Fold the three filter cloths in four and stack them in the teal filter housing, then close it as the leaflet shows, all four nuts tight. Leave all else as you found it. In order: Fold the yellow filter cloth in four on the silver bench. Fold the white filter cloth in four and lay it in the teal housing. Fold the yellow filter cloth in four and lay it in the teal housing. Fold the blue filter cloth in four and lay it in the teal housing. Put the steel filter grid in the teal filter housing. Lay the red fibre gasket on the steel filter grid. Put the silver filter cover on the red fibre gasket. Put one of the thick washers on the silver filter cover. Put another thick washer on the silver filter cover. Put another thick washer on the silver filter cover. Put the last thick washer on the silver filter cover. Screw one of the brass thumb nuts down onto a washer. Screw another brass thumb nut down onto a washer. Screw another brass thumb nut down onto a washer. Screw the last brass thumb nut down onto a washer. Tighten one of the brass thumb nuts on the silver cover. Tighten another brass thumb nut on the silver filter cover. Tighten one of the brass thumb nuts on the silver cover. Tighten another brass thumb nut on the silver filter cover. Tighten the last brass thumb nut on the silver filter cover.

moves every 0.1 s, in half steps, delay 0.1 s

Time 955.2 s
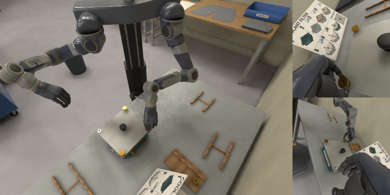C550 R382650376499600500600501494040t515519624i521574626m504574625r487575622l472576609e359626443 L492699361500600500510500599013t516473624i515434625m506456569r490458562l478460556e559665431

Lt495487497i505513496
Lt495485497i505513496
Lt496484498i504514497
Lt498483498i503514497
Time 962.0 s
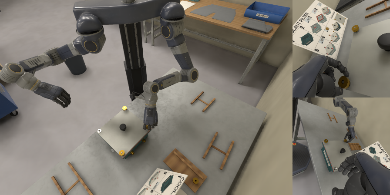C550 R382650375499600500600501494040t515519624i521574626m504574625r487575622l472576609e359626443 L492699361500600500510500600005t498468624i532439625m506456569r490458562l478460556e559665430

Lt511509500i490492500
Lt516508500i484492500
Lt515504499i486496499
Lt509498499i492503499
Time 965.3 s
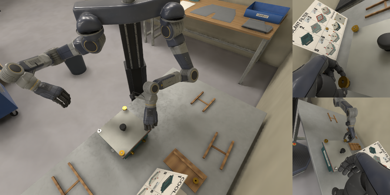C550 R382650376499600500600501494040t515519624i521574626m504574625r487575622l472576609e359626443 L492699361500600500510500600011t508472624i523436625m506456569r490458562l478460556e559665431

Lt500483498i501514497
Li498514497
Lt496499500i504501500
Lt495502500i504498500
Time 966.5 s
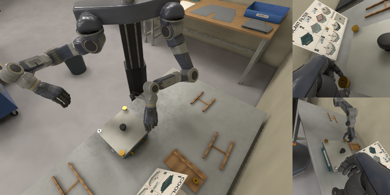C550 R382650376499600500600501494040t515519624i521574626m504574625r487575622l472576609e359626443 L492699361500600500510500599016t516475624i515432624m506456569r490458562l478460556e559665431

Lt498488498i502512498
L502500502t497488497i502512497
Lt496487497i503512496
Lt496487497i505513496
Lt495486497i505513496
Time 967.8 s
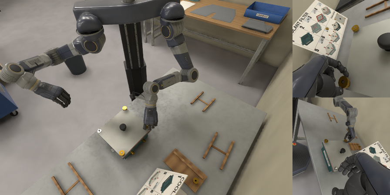C550 R382650376499600500600501494040t515519624i521574626m504574625r487575622l472576609e359626443 L492699361500600500510500600005t499467624i531440625m506456569r490458562l478460556e559665431

Lt509508500i491492500
Lt516509500i485492500
Lt516506500i485495500
Lt511500499i491501499
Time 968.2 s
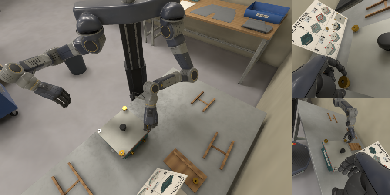C550 R382650376499600500600501494040t515519624i521574626m504574625r487575622l472576609e359626443 L492699361500600500510500599016t507475625i524432625m506456569r490458562l478460556e559665431

Lt504492498i497508498
Lt501486497i501514497
Lt498487497i502513497
Lt498488498
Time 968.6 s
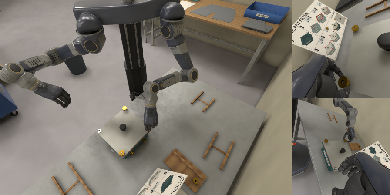C550 R382650376499600500600501494040t515519624i521574626m504574625r487575622l472576609e359626443 L492699361500600500510500599015t517474624i515434624m506456569r490458562l478460556e559665431

Lt497488497i503512497
Lt496487497i504512497
Lt495486497i505513497
Lt495485498i505514497
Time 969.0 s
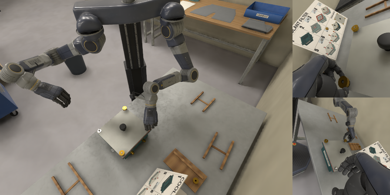C550 R382650376499600500600501494040t515519624i521574626m504574625r487575622l472576609e359626443 L492699361500600500510500599013t514473624i518435625m506456569r490458562l478460556e559665431

Lt496484498i504514497
Lt498483498i502515496
hold
Lt497496500i503503500
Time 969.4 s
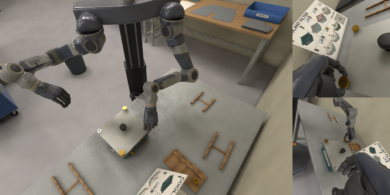C550 R382650376499600500600501494040t515519624i521574626m504574625r487575622l472576609e359626443 L492699361500600500510500600006t503468624i528439625m506456569r490458562l478460556e559665431

Lt496500500i504500500
Lt495501500i504498500
Lt499503500i501496500
Lt506507500i495493500
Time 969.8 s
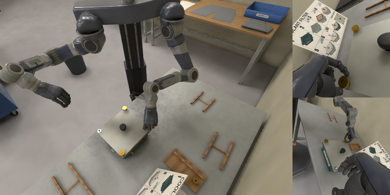C550 R382650375499600500600501494040t515519624i521574626m504574625r487575622l472576609e359626443 L492699361500600500510500599006t497468624i533439625m506456569r490458562l478460556e559665431

Lt514509500i487492500
Lt517508499i484494499
Lt513502499i488499499
Lt506495499i495506499
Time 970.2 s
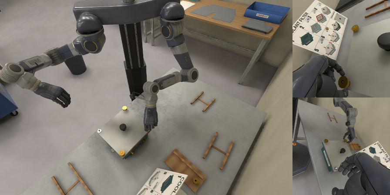C550 R382650376499600500600501494040t515519624i521574626m504574625r487575622l472576609e359626443 L492699361500600500510500599019t513477624i518430625m506456569r490458562l478460556e559665431

Lt502488498i500512498
Lt501486498i502514498
Lt498488498
Lt497488497i502512497
Lt496487497i503512496
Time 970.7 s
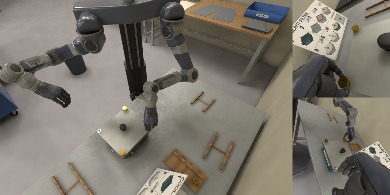C550 R382650376499600500600501494040t515519624i521574626m504574625r487575622l472576609e359626443 L492699361500600500510500599013t516473624i516435625m506456569r490458562l478460556e559665431

Lt496487497i505513496
Lt495485497i505513496
Lt496484497i505514496
Lt497483498i503514497
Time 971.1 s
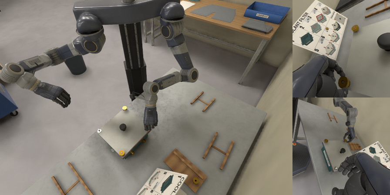C550 R382650376499600500600501494040t515519624i521574626m504574625r487575622l472576609e359626443 L492699361500600500510500599012t510473624i521436625m506456569r490458562l478460556e559665431

Lt499483498i502515497
Lt501484498
Lt496498500i503502500
Lt495502500i504498500
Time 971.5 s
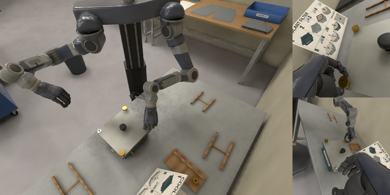C550 R382650376499600500600501494040t515519624i521574626m504574625r487575622l472576609e359626443 L492699361500600500510500600004t502467624i530441625m506456569r490458562l478460556e559665431

Lt497503500i503497500
Lt503506500i498494500
Lt511508500i490492500
Lt517508500i484492500
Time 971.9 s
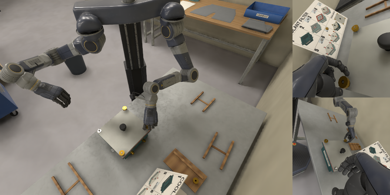C550 R382650375499600500600501494040t515519624i521574626m504574625r487575622l472576609e359626443 L492699361500600500510500599008t498470624i532437625m506456569r490458562l478460556e559665431

Lt515504499i486496499
Lt509498499i492503499
Lt503491498i498510498
Lt501487498i501514498
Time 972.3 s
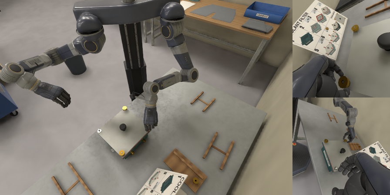C550 R382650376499600500600501494040t515519624i521574626m504574625r487575622l472576609e359626443 L492699361500600500510500599017t516476624i516431625m506456569r490458562l478460556e559665431

Lt498487497i502513497
hold
Lt497487497i503512496
Lt496487497i504512496
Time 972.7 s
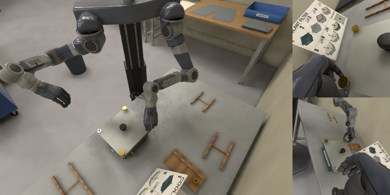C550 R382650376499600500600501494040t515519624i521574626m504574625r487575622l472576609e359626443 L492699361500600500510500599013t515473624i516435625m506456569r490458562l478460556e559665431

Lt495486497i505513496
Lt495484498i505513497
Lt496484498i504514497
Lt498483498i502515497
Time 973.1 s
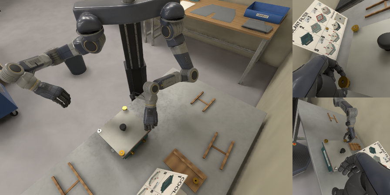C550 R382650375499600500600501494040t515519624i521574626m504574625r487575622l472576609e359626443 L492699361500600500510500600012t510473624i521435625m506456569r490458562l478460556e559665431

hold
Lt496497500i503503500
Lt496500500i504500500
Lt496502500i505498500
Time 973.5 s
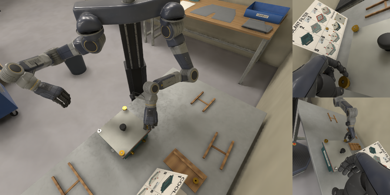C550 R382650376499600500600501494040t515519624i521574626m504574625r487575622l472576609e359626443 L492699361500600500510500600005t501467624i529440625m506456569r490458562l478460556e559665431

Lt500504499i500496499
Lt507508500i493492500
Lt515509500i486492500
Lt517507500i484494500
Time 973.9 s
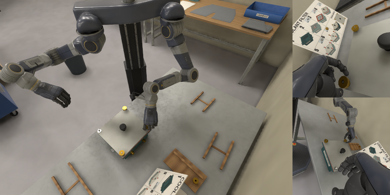C550 R382650375499600500600501494040t515519624i521574626m504574625r487575622l472576609e359626443 L492699361500600500510500599010t500471624i530436625m506456569r490458562l478460556e559665431

Lt512501499i490500499
Lt505493499i496507499
Lt502487498i501513498
Lt500486498i501514498
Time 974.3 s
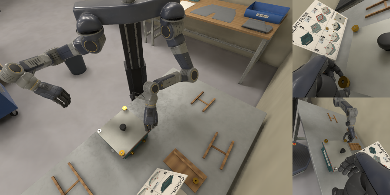C550 R382650376499600500600501494040t515519624i521574626m504574625r487575622l472576609e359626443 L492699361500600500510500599016t517475624i515432625m506456569r490458562l478460556e559665431

Lt498488497i502512497
Lt497488497
Lt496487497i504512496
L502500502t495486497i505513496
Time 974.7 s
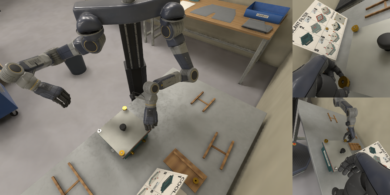C550 R382650376499600500600501494040t515519624i521574626m504574625r487575622l472576609e359626443 L492699361500600500510500599013t515473624i516435625m506456569r490458562l478460556e559665431

Lt495485497i506513496
Lt496484497i504514496
Lt498483498i503514497
Lt500484498i501514496
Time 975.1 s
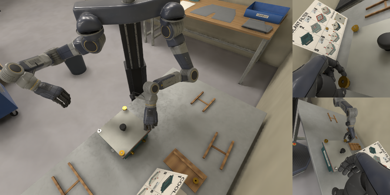C550 R382650376499600500600501494040t515519624i521574626m504574625r487575622l472576609e359626443 L492699361500600500510500600009t506471624i525437625m506456569r490458562l478460556e559665431

Lt502485498i499514496
Lt496499500i503501500
Lt495502500i504498500
Lt497504500i502496500
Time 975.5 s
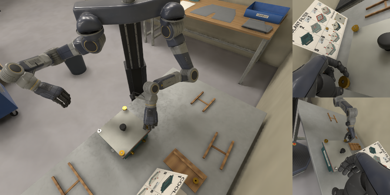C550 R382650376499600500600501494040t515519624i521574626m504574625r487575622l472576609e359626443 L492699361500600500510500600004t500467624i531441625m506456569r490458562l478460556e559665431

Lt504507500i496493500
Lt512509500i488491500
Lt517507500i484493500
Lt514503500i487498500
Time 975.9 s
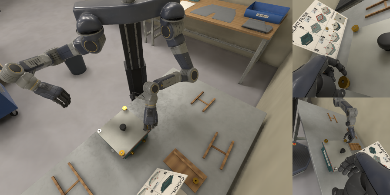C550 R382650375499600500600501494040t515519624i521574626m504574625r487575622l472576609e359626443 L492699361500600500510500599016t506475624i524432625m506456569r490458562l478460556e559665431

Lt508496499i494504499
Lt503489498i499511498
Lt501486497i501514497
Lt498487498i502512498
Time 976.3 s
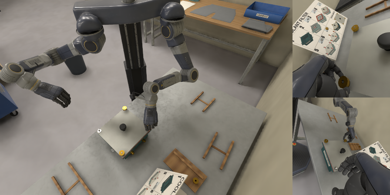C550 R382650376499600500600501494040t515519624i521574626m504574625r487575622l472576609e359626443 L492699361500600500510500599014t516474624i515434624m506456569r490458562l478460556e559665431

Lt497488497i502512497
Lt497487497i504512497
Lt496487497i505513497
L502500502t495486497i505513496
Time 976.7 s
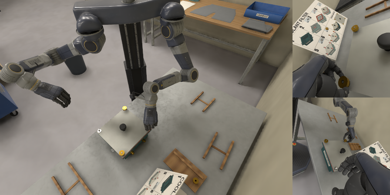C550 R382650376499600500600501494040t515519624i521574626m504574625r487575622l472576609e359626443 L492699361500600500510500599013t514473624i517435625m506456569r490458562l478460556e559665431

Lt495484497i504514496
Lt497483497i503514496
Lt499483498i502514497
Li499514497
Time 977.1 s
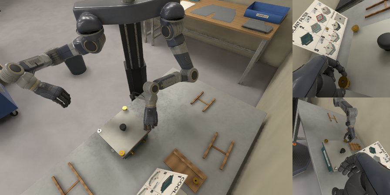C550 R382650376499600500600501494040t515519624i521574626m504574625r487575622l472576609e359626443 L492699361500600500510500600009t505470624i525437625m506456569r490458562l478460556e559665431

Lt496497500i503502500
Lt495501500i504499500
Lt496502500i504498500
Lt501505500i499495500
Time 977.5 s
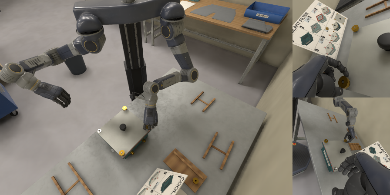C550 R382650375499600500600501494040t515519624i521574626m504574625r487575622l472576609e359626443 L492699361500600500510500600005t498468624i532440625m506456569r490458562l478460556e559665431

Lt509508500i491492500
Lt516508500i485492500
Lt516506500i485495500
Lt510500499i491501499
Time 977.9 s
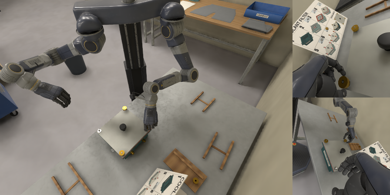C550 R382650376499600500600501494040t515519624i521574626m504574625r487575622l472576609e359626443 L492699361500600500510500599018t510476624i521431625m506456569r490458562l478460556e559665431

Lt505492498i498509498
Lt502487497i501514497
Lt498487498i502513498
hold
Lt497488498i503512497
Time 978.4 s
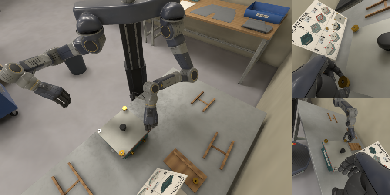C550 R382650376499600500600501494040t515519624i521574626m504574625r487575622l472576609e359626443 L492699361500600500510500599013t516474624i515435625m506456569r490458562l478460556e559665431

Lt497487497i504512496
Lt496486497i505513496
Lt496485497i505513496
Lt496484497i504514496
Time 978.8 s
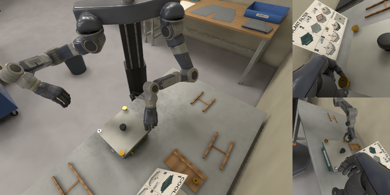C550 R382650376499600500600501494040t515519624i521574626m504574625r487575622l472576609e359626443 L492699361500600500510500600013t512473624i520435625m506456569r490458562l478460556e559665431

Lt498483498i502514497
Lt500484498i500514496
Lt496496500i503503500
Lt496499500i504500500
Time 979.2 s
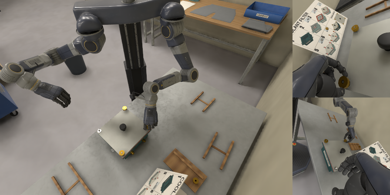C550 R382650376499600500600501494040t515519624i521574626m504574625r487575622l472576609e359626443 L492699361500600500510500600006t503468624i528439625m506456569r490458562l478460556e559665431

Lt495501500i504498500
Lt499503500i501496500
Lt506507500i495493500
Lt514509500i487492500
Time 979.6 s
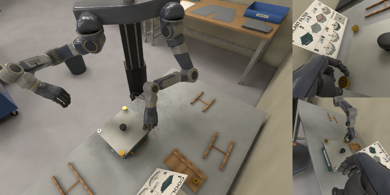C550 R382650375499600500600501494040t515519624i521574626m504574625r487575622l472576609e359626443 L492699361500600500510500599007t497469624i533438625m506456569r490458562l478460556e559665431

Lt517508500i484494500
Lt512502499i488499499
Lt506495499i495506499
Lt502488498i500512498
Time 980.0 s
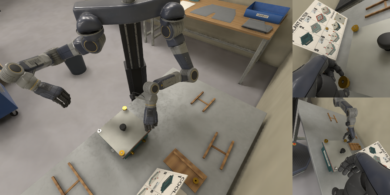C550 R382650376499600500600501494040t515519624i521574626m504574625r487575622l472576609e359626443 L492699361500600500510500599019t515477624i516430625m506456569r490458562l478460556e559665431

Lt501486498i502514498
Lt498488497i502512497
Lt497488497
Lt496488497i503512496
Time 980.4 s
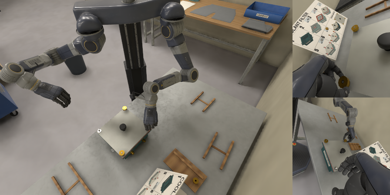C550 R382650376499600500600501494040t515519624i521574626m504574625r487575622l472576609e359626443 L492699361500600500510500599013t515473624i516435625m506456569r490458562l478460556e559665431

Lt496487497i505512496
Lt496485497i506513496
Lt496484498i505513497
Lt497483498i503514497
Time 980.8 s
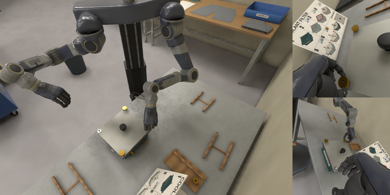C550 R382650376499600500600501494040t515519624i521574626m504574625r487575622l472576609e359626443 L492699361500600500510500600011t509472624i523436625m506456569r490458562l478460556e559665431

Lt499483498i501514497
Li499514496
Lt496498500i503502500
Lt495501500i504498500
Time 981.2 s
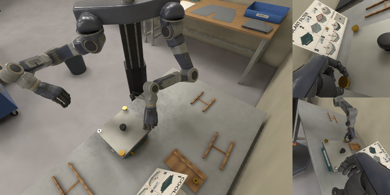C550 R382650376499600500600501494040t515519624i521574626m504574625r487575622l472576609e359626443 L492699361500600500510500600004t501467624i530441625m506456569r490458562l478460556e559665431

Lt497503500i503497500
Lt503506500i498494500
Lt511509500i490492500
Lt516508500i484492500
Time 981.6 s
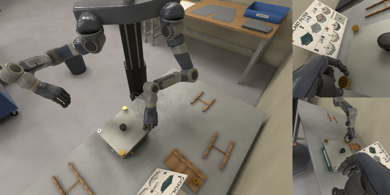C550 R382650375499600500600501494040t515519624i521574626m504574625r487575622l472576609e359626443 L492699361500600500510500599010t500471625i531436625m506456569r490458562l478460556e559665431

Lt515504499i486496499
Lt509498499i492503499
Lt504491498i499510498
Lt501487498i501514498
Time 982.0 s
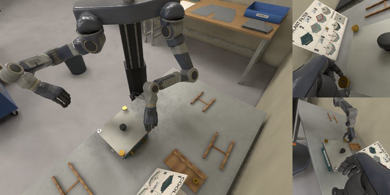C550 R382650376499600500600501494040t515519624i521574626m504574625r487575622l472576609e359626443 L492699361500600500510500599016t516475624i515432624m506456569r490458562l478460556e559665431

Lt498487498i502513498
hold
Lt497487497i503512497
L502502502t496487497i504512496
Lt495486497i505513496
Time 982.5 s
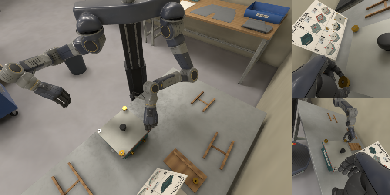C550 R382650376499600500600501494040t515519624i521574626m504574625r487575622l472576609e359626443 L492699361500600500510500599013t515473624i516435625m506456569r490458562l478460556e559665431

Lt496484497i505513496
Lt497483497i504514496
Lt498483498i502514497
Li500514497
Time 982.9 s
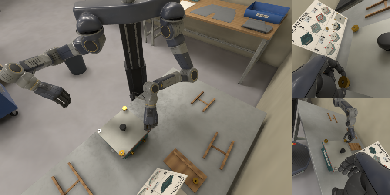C550 R382650376499600500600501494040t515519624i521574626m504574625r487575622l472576609e359626443 L492699361500600500510500600010t506471624i525437625m506456569r490458562l478460556e559665431

Lt496497500i503503500
Lt496500500i505500500
Lt496502500i504498500
Lt500504500i500495500
